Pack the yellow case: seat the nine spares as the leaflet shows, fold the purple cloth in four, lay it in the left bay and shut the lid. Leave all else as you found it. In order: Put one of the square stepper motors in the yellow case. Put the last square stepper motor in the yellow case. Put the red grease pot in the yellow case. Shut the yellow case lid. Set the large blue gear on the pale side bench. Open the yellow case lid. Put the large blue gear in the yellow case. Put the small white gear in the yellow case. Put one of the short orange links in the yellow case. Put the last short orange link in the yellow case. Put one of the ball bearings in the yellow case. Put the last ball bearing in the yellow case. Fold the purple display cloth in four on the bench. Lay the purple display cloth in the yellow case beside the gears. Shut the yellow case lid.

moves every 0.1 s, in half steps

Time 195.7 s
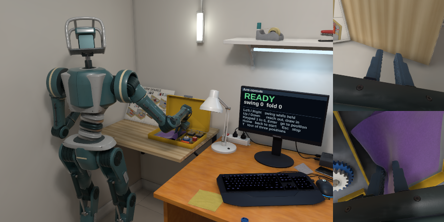C518 R513694724472592526422462550016e497643642 L376668753528582550436555447022e328662670

R496458470490502485500
R477470458481502472500
R461486454475502464500
R459504455474504461500
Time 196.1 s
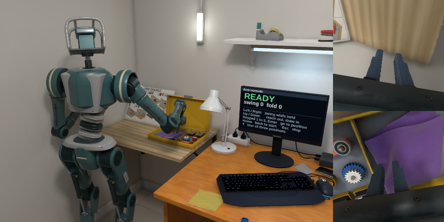C518 R509687716491599515417484554016e498642635 L375668753528582550436555447022e328662670

R471526471482502474500
R487542486491500489500
R497548495497500497500
R498544499
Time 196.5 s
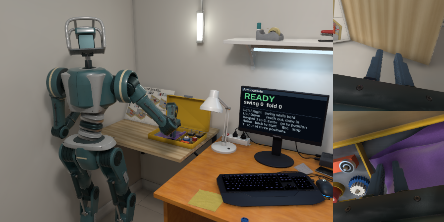C518 R505695712504600506417500556016e496644634 L376668753528582550436555447022e328662670

R500526500
R500508500
hold
hold
hold
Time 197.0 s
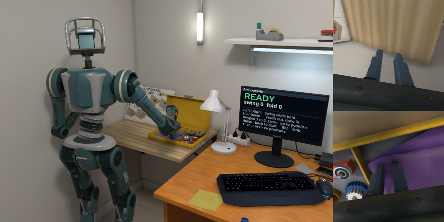C518 R505698712504600506417500556016e495645634 L375668753528582550436555447022e328662670

R500478500500500500534
R502450501
R504428507502500499500
R508416515505500495500
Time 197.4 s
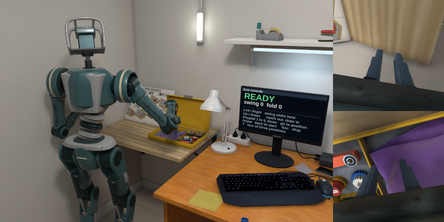C518 R506686713505600507417500556044e498643634 L376668753528582550436555447022e328662670

R522410531513500491500
R534408549518500488500
R539406559521500485500
R543406560523500484500
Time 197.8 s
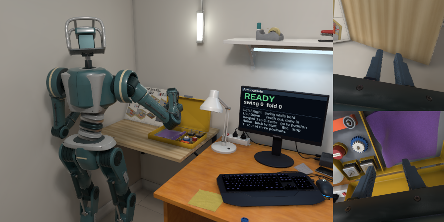C518 R513665723514597521417500556050e502638640 L376668753528582550436555447022e328662670

R543406560525500484500
R543404562525500484500
R543404562523500484500
R543406560524500482500
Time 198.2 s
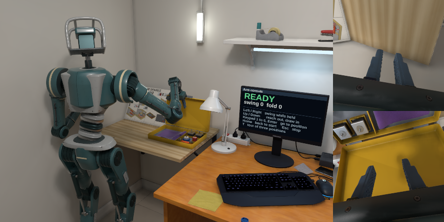C518 R523644737526589538417500556050e505632649 L376668753528582550436555447022e328662670

R541404560526500482500
R540408557525500484500
R532426547520500487500
R522446533513500491500
